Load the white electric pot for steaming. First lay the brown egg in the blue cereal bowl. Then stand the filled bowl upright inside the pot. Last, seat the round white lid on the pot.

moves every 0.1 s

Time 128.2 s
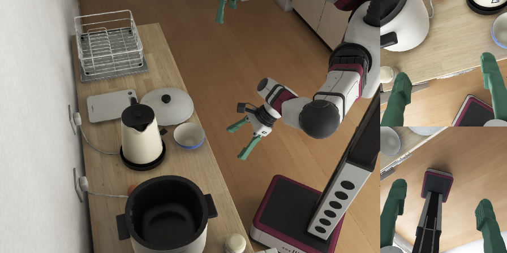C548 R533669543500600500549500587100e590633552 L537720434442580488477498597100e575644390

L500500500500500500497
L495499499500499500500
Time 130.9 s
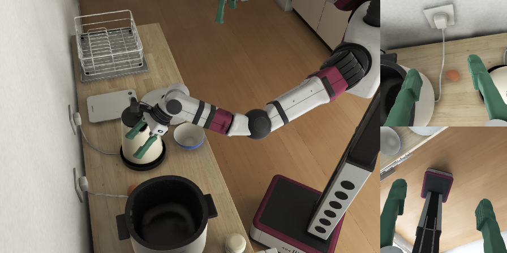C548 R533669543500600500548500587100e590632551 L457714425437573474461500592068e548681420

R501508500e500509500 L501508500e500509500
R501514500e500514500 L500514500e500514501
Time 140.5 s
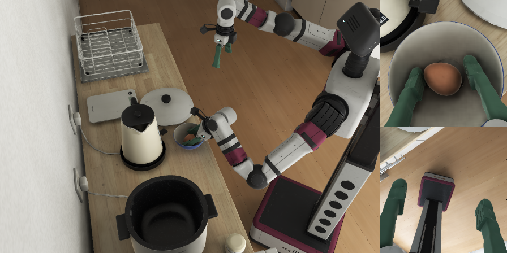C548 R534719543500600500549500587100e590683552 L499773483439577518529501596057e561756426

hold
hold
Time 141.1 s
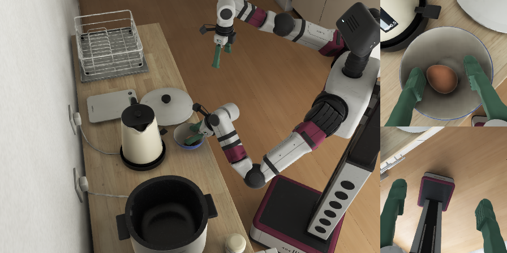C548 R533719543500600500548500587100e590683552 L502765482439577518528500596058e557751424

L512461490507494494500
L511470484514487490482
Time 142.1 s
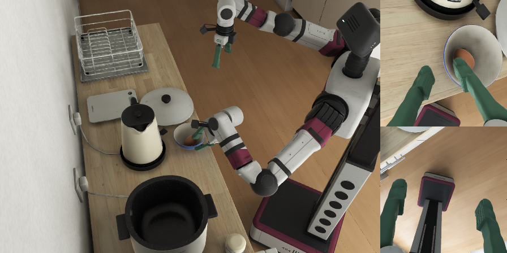C548 R533719543500600500548500587100e590683552 L508757465450585519475465590030e559731404

L500500500500500500500
hold
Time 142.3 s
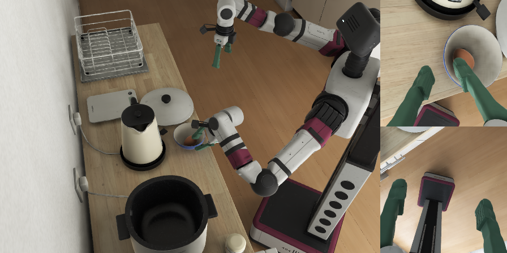C548 R533719543500600500549500587100e590683552 L508757465450585519475465590030e559731404

hold
L498507503
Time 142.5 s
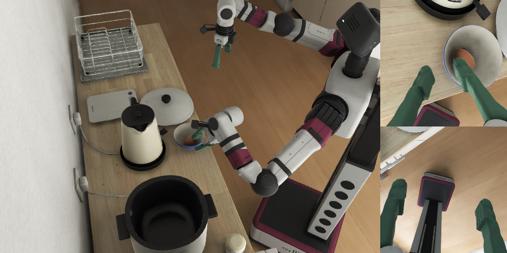C548 R533719543500600500549500587100e590683552 L508757465450585519475465590030e559731404

L497514506500500500497
L495519507
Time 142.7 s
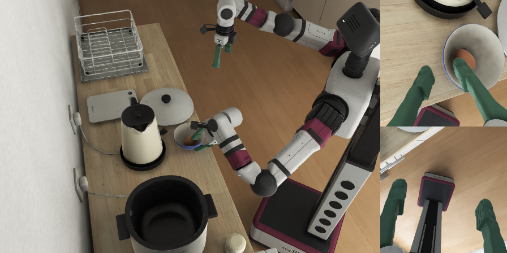C548 R534719543500600500549500587100e590683552 L507760467450585519475465590030e559734406

L494521507500500500496
L495519506
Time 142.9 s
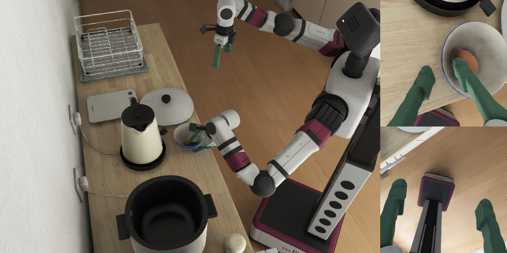C548 R533719543500600500549500587100e590683552 L506765468451585519475465590026e560739408

L497514505
L499507503
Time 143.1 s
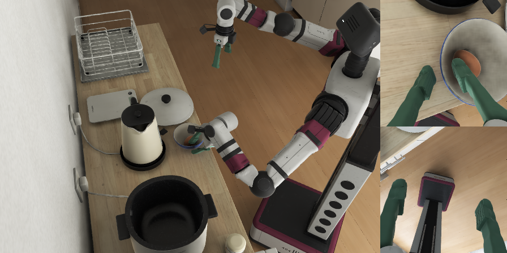C548 R533719543500600500548500587100e590683552 L505769469450585519475465590026e560742410

hold
hold
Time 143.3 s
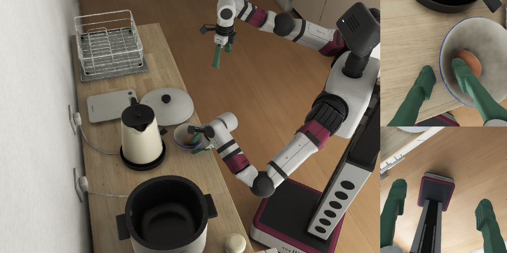C548 R533719543500600500548500587100e590683552 L505769470450585519475465590026e561743411

L500499500500500500474
hold
hold
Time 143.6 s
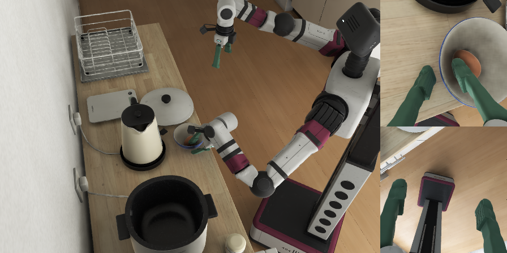C548 R533719543500600500548500587100e590683552 L505769470450585519475465590026e560743411

hold
hold
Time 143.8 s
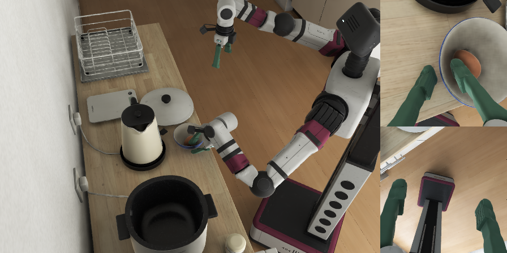C548 R533719543500600500548500587100e590683552 L505769470450585519475465590019e560743411

hold
hold
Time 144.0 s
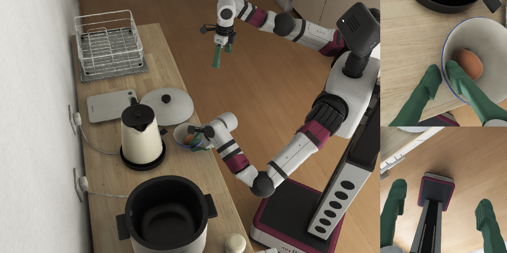C548 R533719543500600500548500587100e590683552 L505769470450585519475465590008e560743411

hold
L500500500
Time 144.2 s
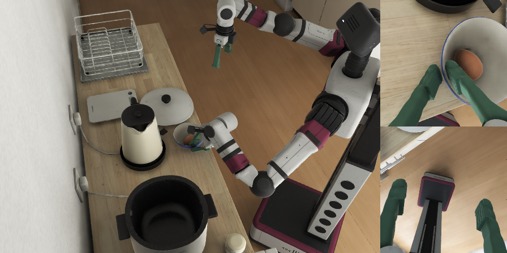C548 R533719543500600500548500587100e590683552 L505769470450585519475465590007e560743411

hold
hold
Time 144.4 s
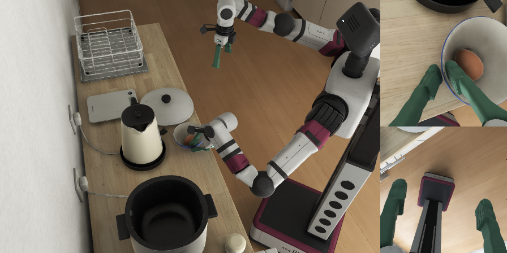C548 R533719543500600500548500587100e590683552 L505769469451585519474465590007e560743411

hold
hold
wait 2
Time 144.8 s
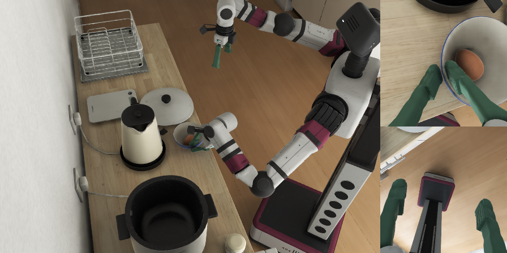C548 R533719543500600500548500587100e590683552 L505769469451585519474465590006e560743411

L501498501
L501497501
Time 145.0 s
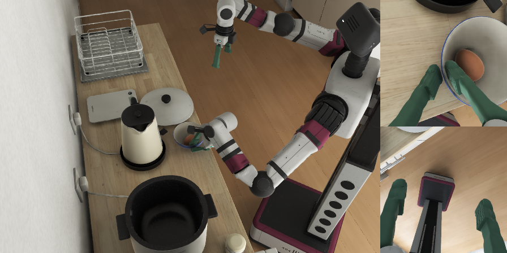C548 R533719543500600500548500587100e590683552 L505769470451585519474465590006e560743411

hold
hold
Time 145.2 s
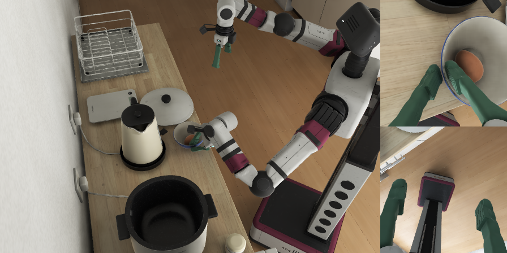C548 R533719543500600500549500587100e590683552 L505769470451585519474465590006e560743411

hold
L500489499
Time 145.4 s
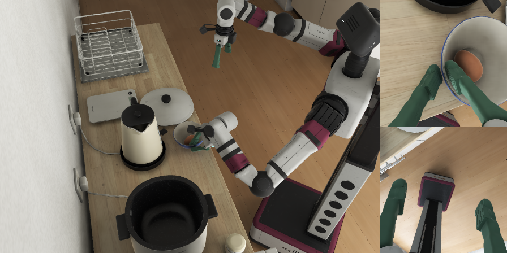C548 R533719543500600500548500587100e590683552 L505768470451585519474465590006e560743411

L500477498
L500466492500499500500
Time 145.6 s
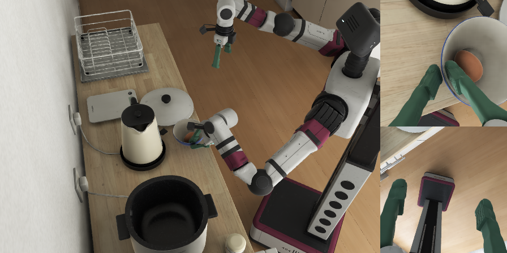C548 R533719543500600500549500587100e590683552 L504762469451585519474465590006e559739410

L499458484500496500500
L497457475500492500500
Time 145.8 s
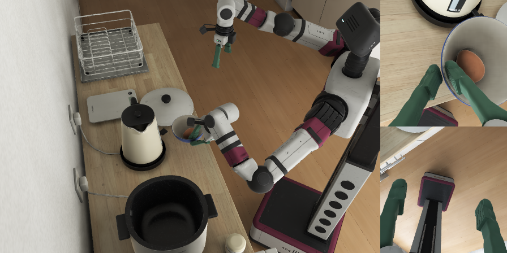C548 R533719543500600500549500587100e590683552 L504753464450585517471465589006e557731407

L495460469500489499500
L494462465499488499500
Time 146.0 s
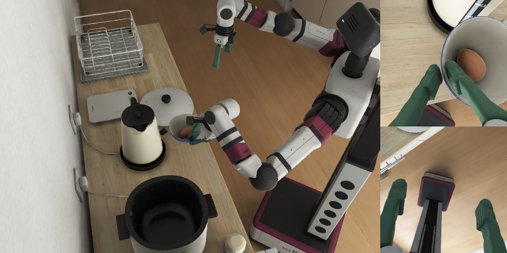C548 R533719543500600500548500587100e590683552 L503744457450586512462466586006e557721403

L494464463499487500500
L493467461499485499500
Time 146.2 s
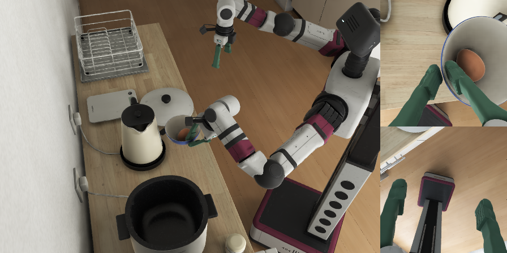C548 R533719543500600500548500587100e590683552 L501737448449586506454467582006e559712400

L492469460498483499500
L492470459498483499500
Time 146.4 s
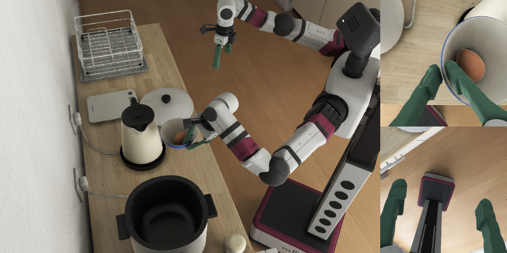C548 R533719543500600500548500587100e590683552 L499730439450587498443469576006e561706398

L491471459499483500500
L491472458499482500500
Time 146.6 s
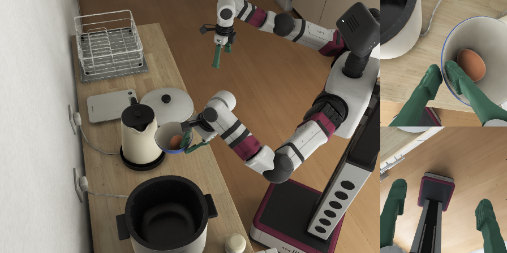C548 R533719543500600500548500587100e590683552 L497724430452587491433470568006e562701397

L492473457498482500500
L493476456498484500500
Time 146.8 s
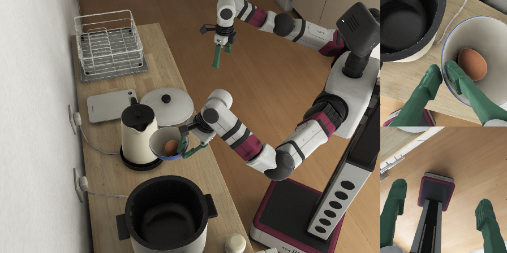C548 R533719543500600500548500587100e590683552 L495718420454588484424471559006e562698398

L493479454498486500500
L494485451499488500500
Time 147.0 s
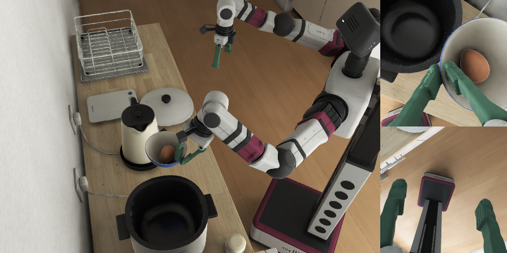C548 R533719543500600500549500587100e590683552 L494714410457588480419472551003e563696398

L496491449498489499500
L496494449498490500500
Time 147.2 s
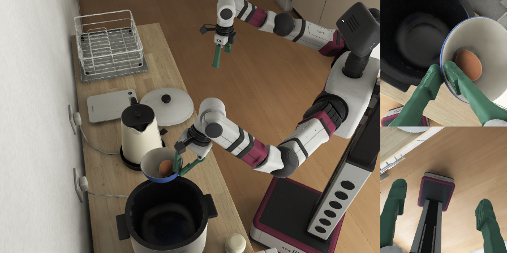C548 R533719543500600500548500587100e590683552 L493713399460588476415473545003e564694397

L496496449498491500500
L496498451497495497500
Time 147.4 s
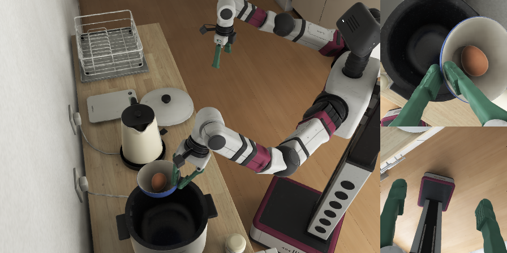C548 R533719543500600500548500587100e590683552 L492712387462588472412475539003e565693397

L496499456496499495500
L496501467496500495500
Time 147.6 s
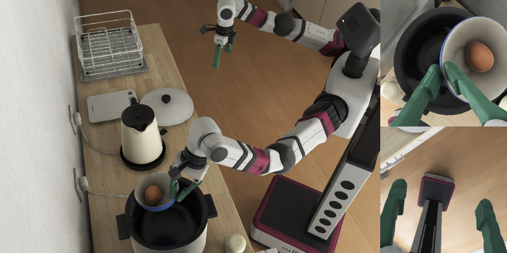C548 R533719543500600500548500587100e590683552 L491712378466590471411479540003e562693399

L497501478497500495500
L499499490
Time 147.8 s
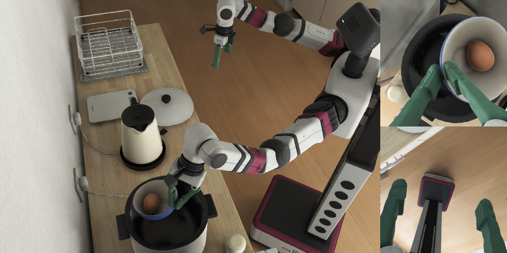C548 R533719543500600500548500587100e590683552 L491713374470591470410483540003e559692402

L500498499498501500500
hold
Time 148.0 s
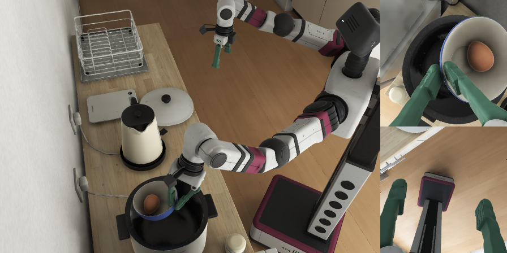C548 R533719543500600500549500587100e590683552 L491713374470590469410484541003e559691402

L500499501
L500500501
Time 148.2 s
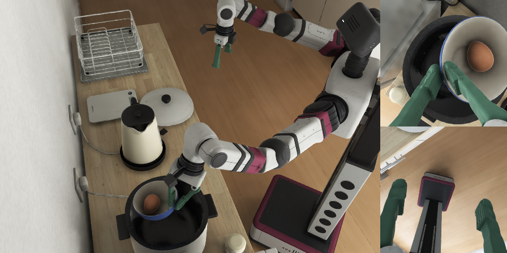C548 R533719543500600500549500587100e590683552 L491713374470590469410484541003e559692402

L499507501502500501500
L499516501504501501500
